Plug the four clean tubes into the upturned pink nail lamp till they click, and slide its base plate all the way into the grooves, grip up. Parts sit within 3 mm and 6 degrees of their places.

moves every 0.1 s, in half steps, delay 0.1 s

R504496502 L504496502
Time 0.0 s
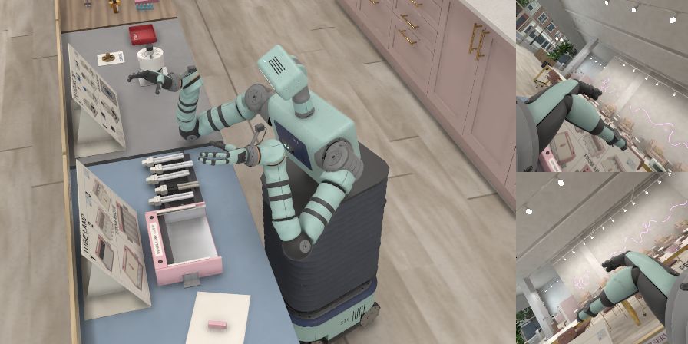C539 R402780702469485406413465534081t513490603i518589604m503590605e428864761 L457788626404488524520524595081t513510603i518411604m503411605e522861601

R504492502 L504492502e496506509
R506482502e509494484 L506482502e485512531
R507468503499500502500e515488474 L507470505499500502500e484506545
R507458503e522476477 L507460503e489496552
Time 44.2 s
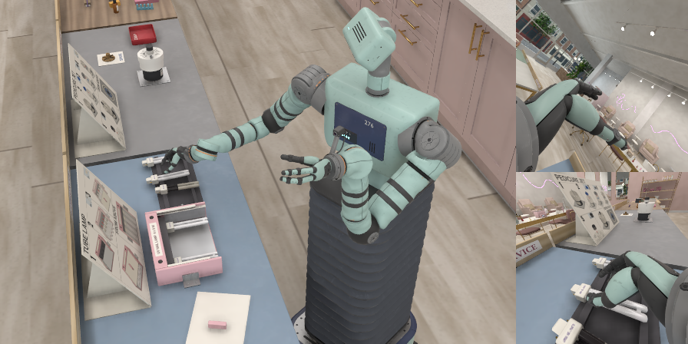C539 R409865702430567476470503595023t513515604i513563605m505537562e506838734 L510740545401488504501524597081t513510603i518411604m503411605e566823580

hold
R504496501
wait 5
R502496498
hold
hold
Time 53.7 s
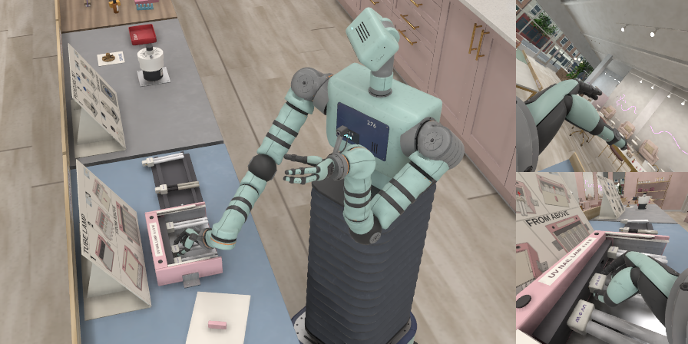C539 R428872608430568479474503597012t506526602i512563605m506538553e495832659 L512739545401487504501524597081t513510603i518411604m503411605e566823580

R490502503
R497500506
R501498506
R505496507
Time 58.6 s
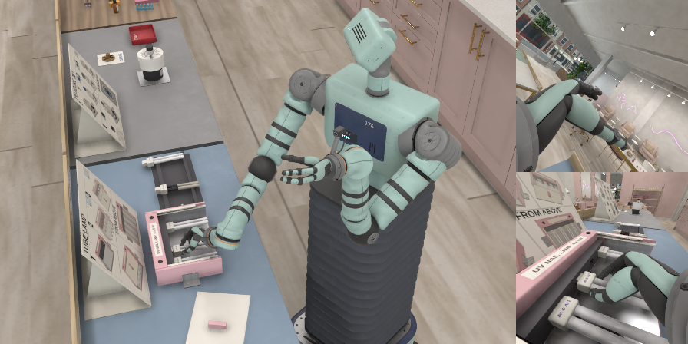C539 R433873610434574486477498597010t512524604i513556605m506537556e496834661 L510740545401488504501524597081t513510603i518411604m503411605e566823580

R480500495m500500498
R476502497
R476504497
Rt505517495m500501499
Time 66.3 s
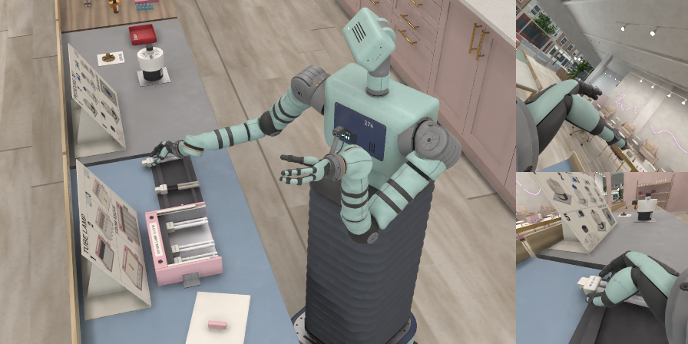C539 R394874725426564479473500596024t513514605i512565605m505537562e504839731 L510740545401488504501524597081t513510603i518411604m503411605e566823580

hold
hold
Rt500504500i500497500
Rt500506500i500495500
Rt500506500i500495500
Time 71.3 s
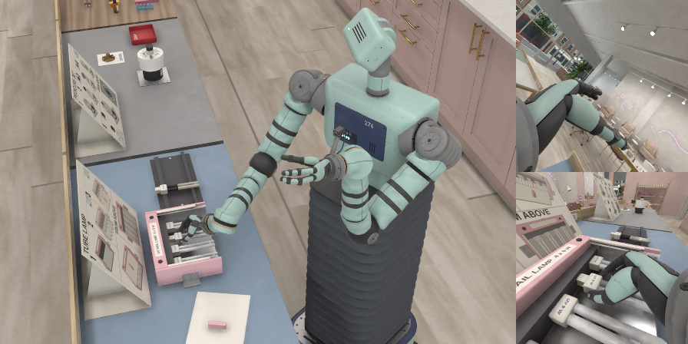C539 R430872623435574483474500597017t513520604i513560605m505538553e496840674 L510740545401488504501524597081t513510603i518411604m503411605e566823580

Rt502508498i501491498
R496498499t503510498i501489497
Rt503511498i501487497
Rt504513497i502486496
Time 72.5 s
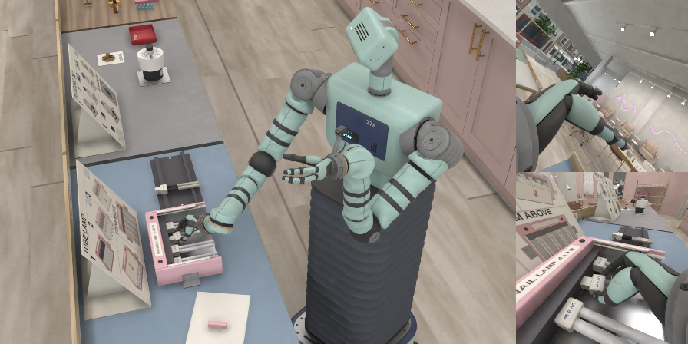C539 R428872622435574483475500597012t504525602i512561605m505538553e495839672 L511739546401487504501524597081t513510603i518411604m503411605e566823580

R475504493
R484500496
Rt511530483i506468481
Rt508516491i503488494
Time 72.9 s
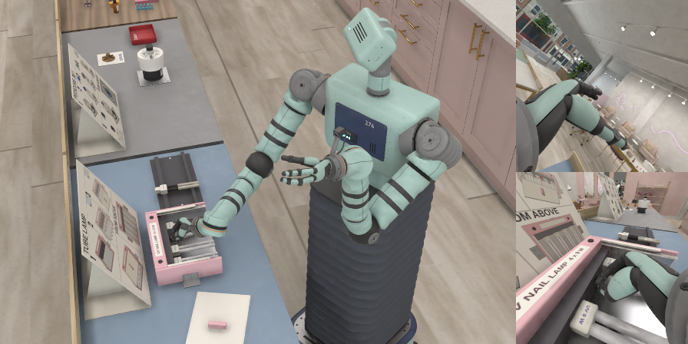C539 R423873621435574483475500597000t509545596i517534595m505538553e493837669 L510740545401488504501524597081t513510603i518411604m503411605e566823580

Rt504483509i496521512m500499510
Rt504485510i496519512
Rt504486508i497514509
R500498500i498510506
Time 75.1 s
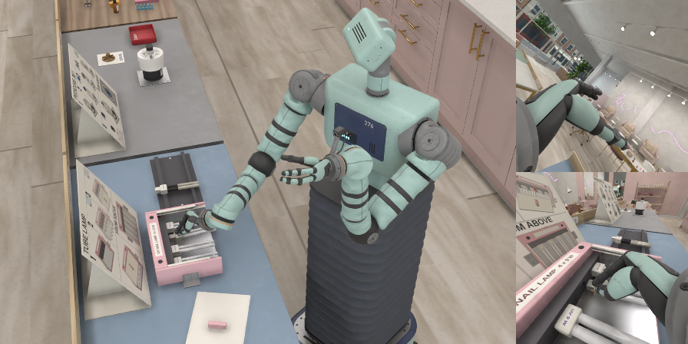C539 R430867624433572482474500597000t509534602i517541605m506537559e496840675 L510740545401488504501524597081t513510603i518411604m503411605e566823580

R545488526499502506500i499510501
R526492516499502504500i499506500
R509496505500500502500t501500500i499504499
R502498500t501501501i499504499
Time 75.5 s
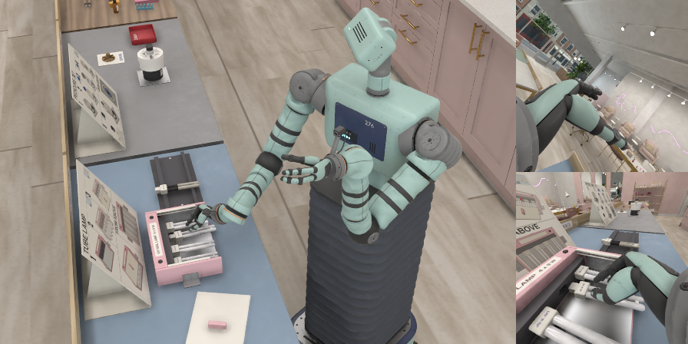C539 R437866629430570482475500597004t510526603i516549607m505537562e501845681 L510740545401488504501524597081t513510603i518411604m503411605e566823580

Rt502501501
Ri499502499
Ri498501499
Ri498500499
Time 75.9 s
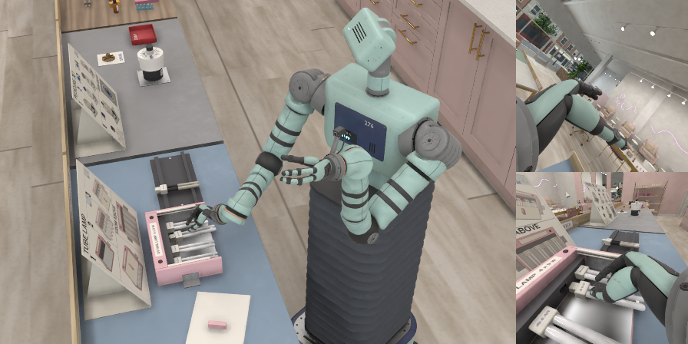C539 R437866629430570482475500597005t512526604i515552606m505537562e502845681 L510740545401488504501524597081t513510603i518411604m503411605e566823580

hold
R500500500
R498510498
R497522494e488494496
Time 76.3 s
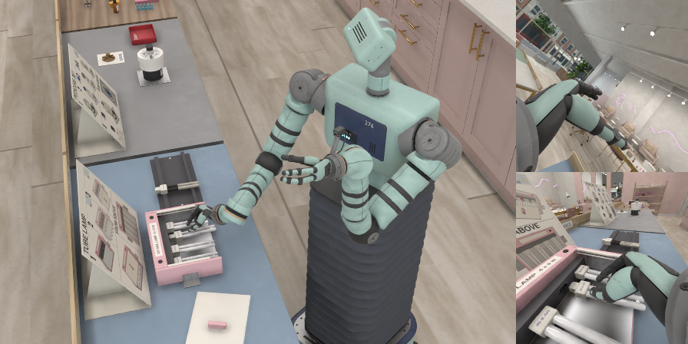C539 R437867629430569482475500597005t512527604i513552605m506537562e501845681 L510740545401488504501524597081t513510603i518411604m503411605e566823580

R497526494
R497526495
R501520496
R502512498
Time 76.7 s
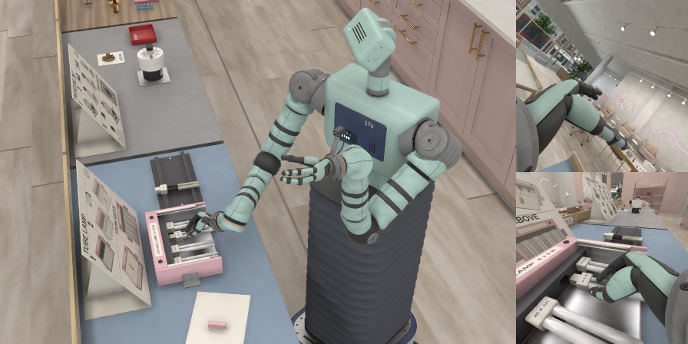C539 R436873627430569482475500597005t512527604i513552605m506537562e500844680 L510740545401488504501524597081t513510603i518411604m503411605e566823580

R504504499
R504500499
R505500495i499500501
R506500489
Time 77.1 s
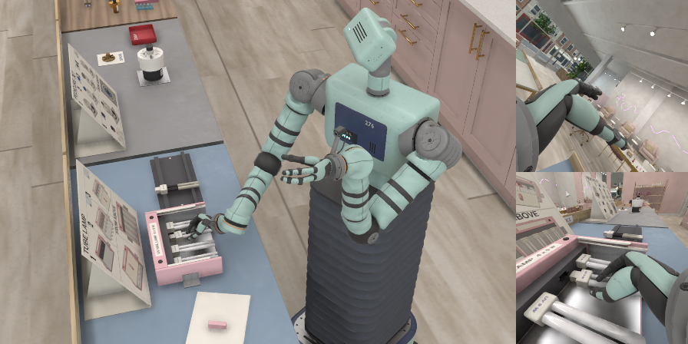C539 R436874627430569482475500597005t512527604i514552605m506537562e500844679 L510739545401488504501524597081t513510603i518411604m503411605e566823580

R506500487
R506500487i499498500
R508500489
R508500489i499498499
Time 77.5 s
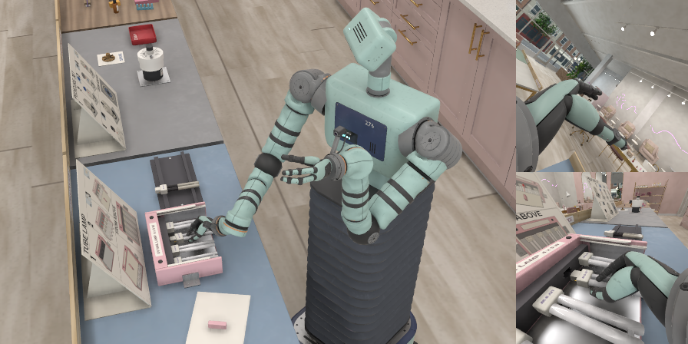C539 R437874624430569482475500597006t512527604i513553606m506537562e500844677 L510740545401488504501524597081t513510603i518411604m503411605e566823580

hold
Ri500498499
R502500500
hold
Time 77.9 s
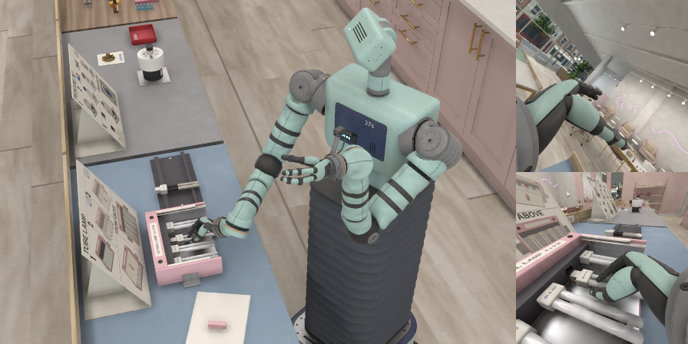C539 R438874623430569482475500597005t512527604i513551605m506537562e501843676 L510740545401488504501524597081t513510603i518411604m503411605e566823580

R502498500t501497500i499503500
R500486500t501491500i499510500
R500474502500500502500t501488500i499515500
R495474509497496506500t500491500
R492484515497492508500i500505500
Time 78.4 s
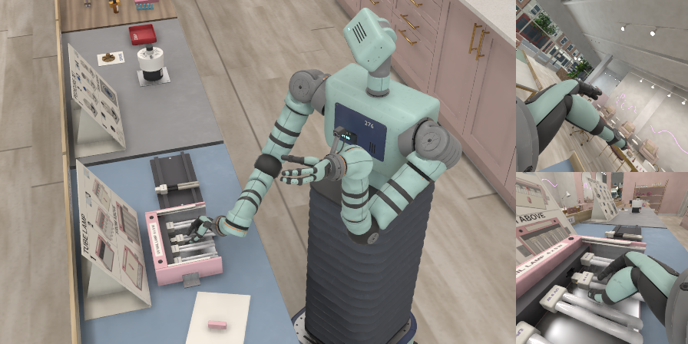C539 R437871623430569482475500597016t513520604i512560605m506537562e501843676 L510740545401488504501524597081t513510603i518411604m503411605e566823580

R490490515497492508500
R490494513499494508500i501499500
R495496507
R499496504500498502500
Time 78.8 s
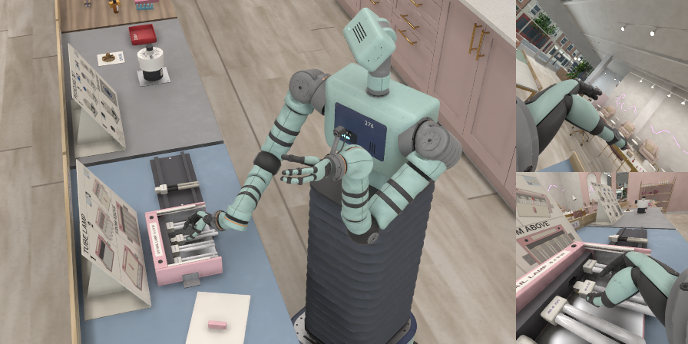C539 R435869625427565477470500595023t513515604i512565605m506537562e500844681 L510739546401488504501524597081t513510603i518411604m503411605e566823580

hold
hold
hold
R494510497
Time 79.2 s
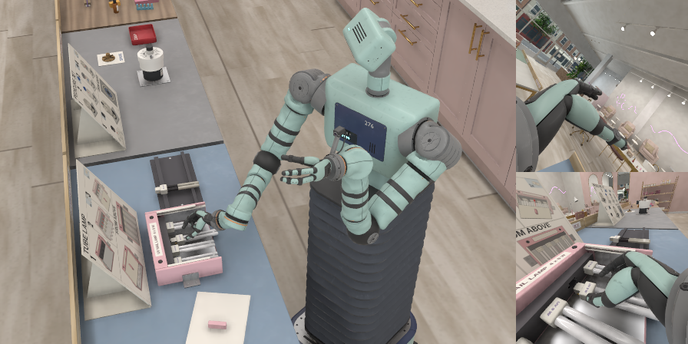C539 R435869626427564476469500595023t513515604i513565605m506537562e500844682 L510740545401488504501524597081t513510603i518411604m503411605e566823580

R485522494500498500500
R485524494
R490520497e491492495
R498510498
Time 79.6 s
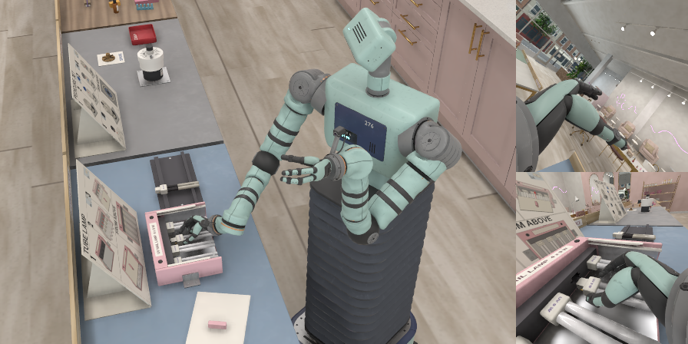C539 R432874624427564476468500595023t513515604i513565605m506537562e499844680 L510740545401488504501524597081t513510603i518411604m503411605e566823580

hold
hold
R502496502
Rt500503500i500498500
Rt500505500i500495500
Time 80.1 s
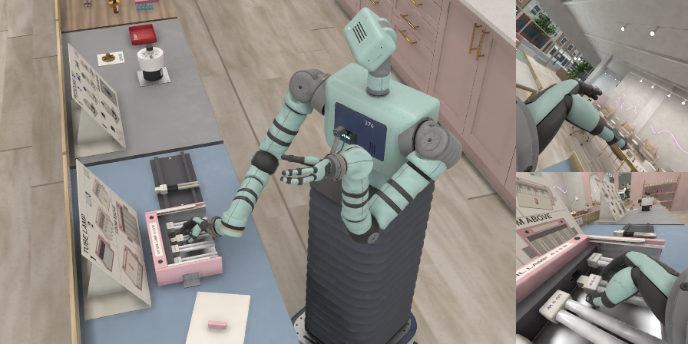C539 R431875624427564476468500595023t513515604i513565605m506537562e498843680 L510740545401488504501524597081t513510603i518411604m503411605e566823580

hold
Rt500504500i500496500
Rt500499500i500499500
Rt500506499i500494499
Rt501512497i501488497m500500497
Rt501516496i502484496
R502496500
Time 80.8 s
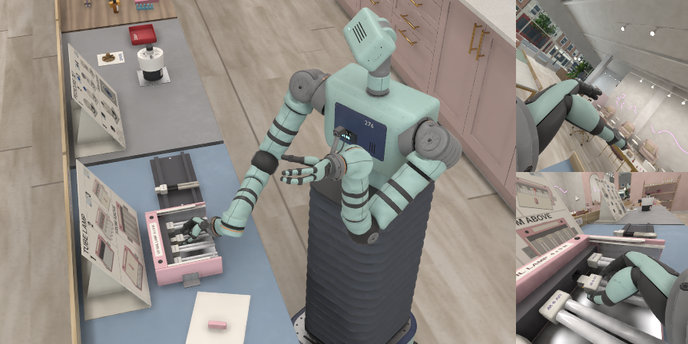C539 R431875624427564476468500595016t513519604i513560605m506537561e498843680 L510740545401488504501524597081t513510603i518411604m503411605e566823580

R504488501t501516496i502484496m500500497
R508480499500500498500
R508482499501502496500m500500497
R508486501501506494500m500500497
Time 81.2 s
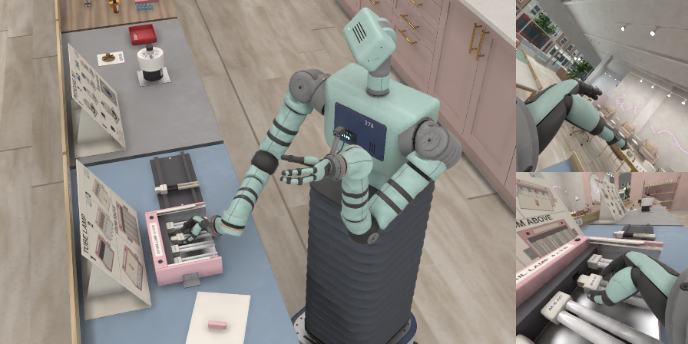C539 R432874624428565476468500595016t512520604i513559605m506537557e498843680 L510740545401488504501524597081t513510603i518411604m503411605e566823580

R506488501503506494500
R506488501503506494500
R506488501503506494500m500501498
R506490501501506496500
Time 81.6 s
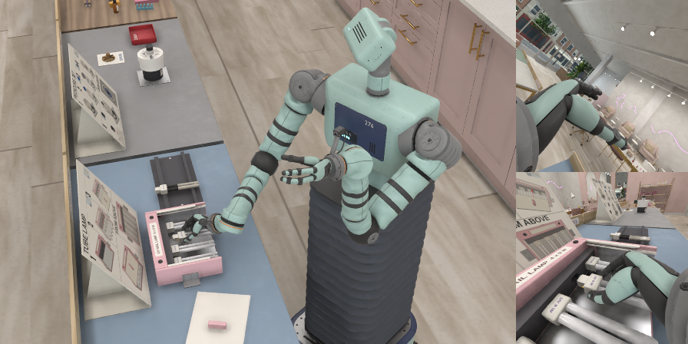C539 R433872624430568479472500596016t512520604i513559605m506537555e498842678 L510740545401488504501524597081t513510603i518411604m503411605e566823580

R504492501500504498500
hold
hold
hold
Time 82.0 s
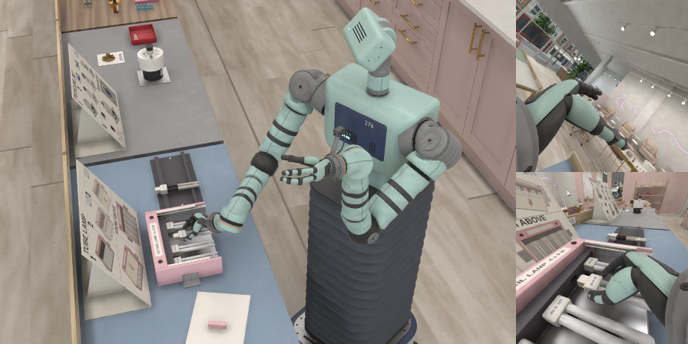C539 R434871624431570482475500597016t512520604i513559605m506538553e498842677 L510740545401488504501524597081t513510603i518411604m503411605e566823580

hold
R494502499501500496500
R486504498501500494500
R484502498
R486498498
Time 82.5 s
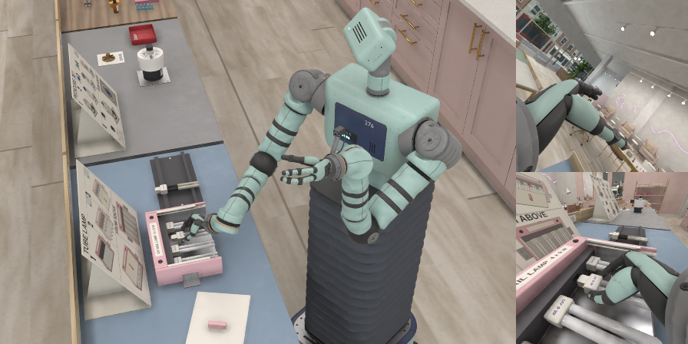C539 R431872624433572482475500597016t512520604i513559605m506538553e497841676 L510740545401488504501524597081t513510603i518411604m503411605e566823580

R490496499
R492496499
R496496499
hold
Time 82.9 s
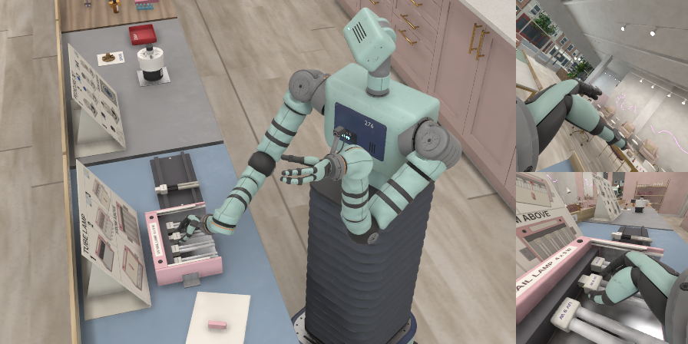C539 R429872623433572482475500597016t512520604i513559605m506538553e496840675 L510740545401488504501524597081t513510603i518411604m503411605e566823580

hold
R498496500
R492496497
hold
hold
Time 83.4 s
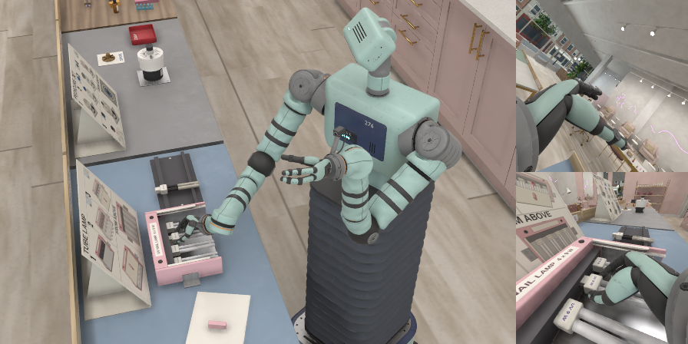C539 R428872623433572482475500597016t512520604i513559605m506538553e495839674 L510740545401488504501524597081t513510603i518411604m503411605e566823580

hold
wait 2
Rt503526491i504475491
R500496500t505538482i506464481
R496496499t505539481i506463480
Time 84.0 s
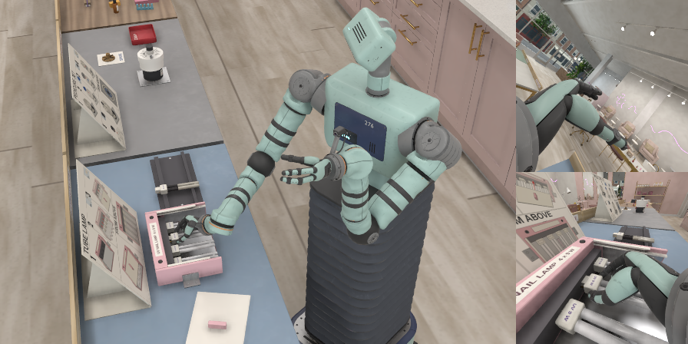C539 R427872623433572482475500597016t513520604i513559605m506538553e495839674 L510740545401488504501524597081t513510603i518411604m503411605e566823580

R492496499i505462479
R488498496
R484500496
R482500498
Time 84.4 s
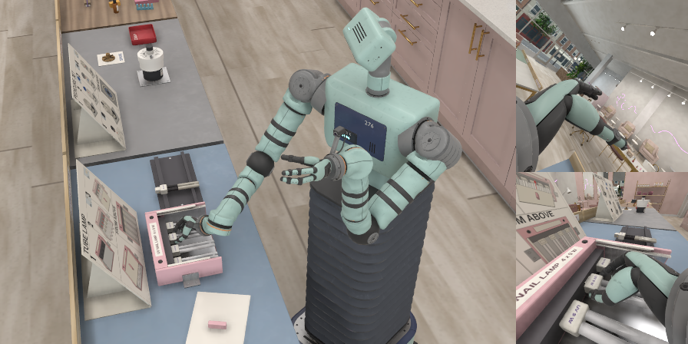C539 R426872622433572482475500597014t512521604i513559605m506538553e494838672 L510740545401488504501524597081t513510603i518411604m503411605e566823580

R478502497500500500500
R478504495
hold
R482504498
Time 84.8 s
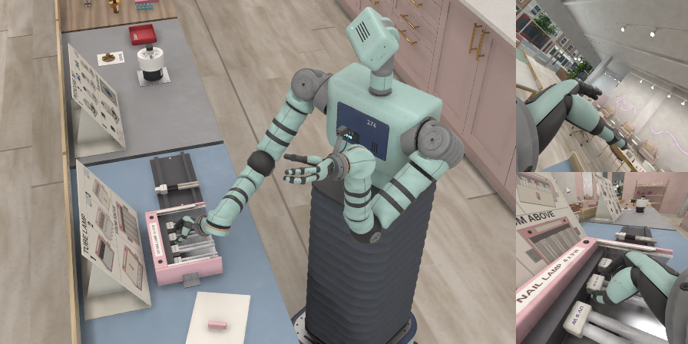C539 R425872622433572483475501597014t508522604i512559605m506538553e494837671 L512739546401487504501524597081t513510603i518411604m503411605e567823580

hold
hold
hold
R480504497t510541477i509457475
R478504495t510542476i509457474
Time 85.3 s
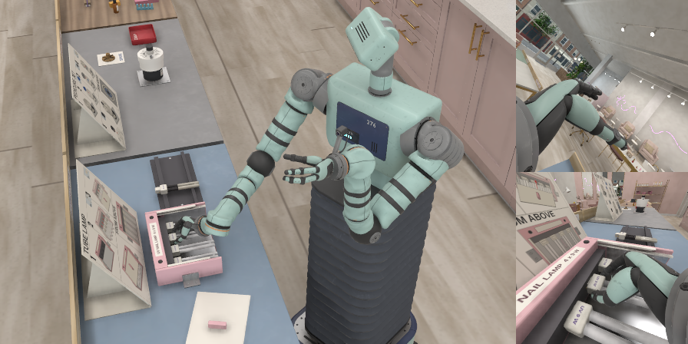C539 R425872622433572482475501597014t508522603i512560605m506538553e494837671 L512739546401487504501524597081t513510603i518411604m503411605e566823580

R476504495
R476506497
hold
hold
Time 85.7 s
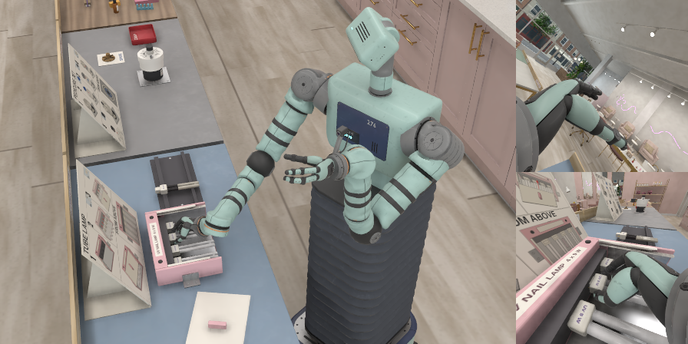C539 R424872621433572482476501597012t506525602i512562604m506538553e493837670 L512739545401487504501524597081t513510603i518411604m503411605e566823580

hold
R490504503
R497502506
R503500506
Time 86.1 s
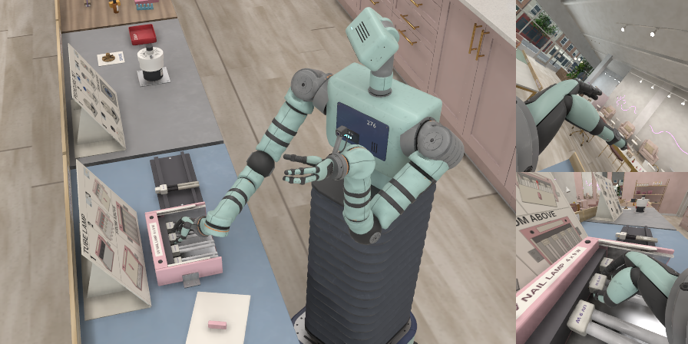C539 R425872621433572482475501597012t507525602i512562604m506538553e493837670 L511739545401487504501524597081t513510603i518411604m503411605e566823580

R505496507
R505496507
hold
hold
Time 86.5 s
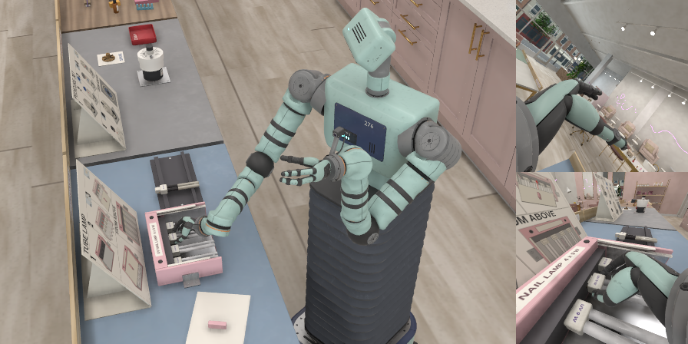C539 R425872621433572482475500597013t508525603i513562605m506538553e494838672 L510740545401488504501524597081t513510603i518411604m503411605e566823580

hold
R501496504
hold
Rt507532485i506463484
Rt502512497i501486497
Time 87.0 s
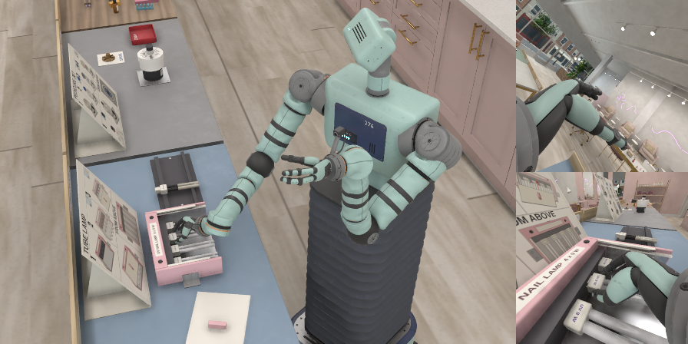C539 R425872621433572482475500597013t508524603i513562605m506538553e494838672 L510740545401488504501524597081t513510603i518411604m503411605e566823580

Rt500499500i500501500
Ri500502500
Rt500500499i500503500
Rt500500499i500503500
